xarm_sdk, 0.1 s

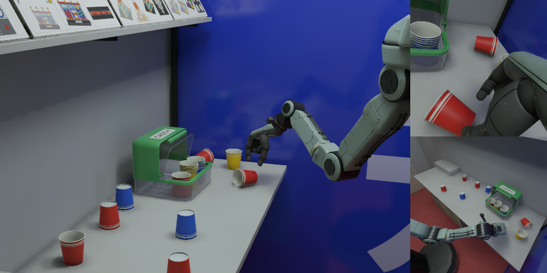R 674 -324 103, 11 25 -96, 91 -42 -1, 31, tips 20 21 149, 20 90 150, 8 52 89, -13 48 79. Base. Camera -158 1530 742, 48 -84 -26, -87 -50 1
arm.set_servo_cartesian([674.3, -323.6, 103.4, -179.5, -16.1, 64.8])
arm.set_gripper_position(227)
arm.move_thumb(19.6, 21.5, 148.8)
arm.move_index(19.6, 90.2, 150.2)
arm.move_middle(8.3, 52.4, 89.3)
arm.move_ring(-13.4, 48.2, 79.2)
base.move(0.0, 0.0, 0.0)

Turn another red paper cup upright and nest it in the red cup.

arm.set_servo_cartesian([683.5, -297.2, 118.6, -177.5, 0.6, 69.1])
arm.set_gripper_position(133)
arm.move_thumb(19.6, 30.5, 148.8)
arm.move_index(20.6, 79.2, 150.2)
arm.move_middle(8.3, 52.4, 88.9)
arm.move_ring(-13.4, 48.2, 79.3)
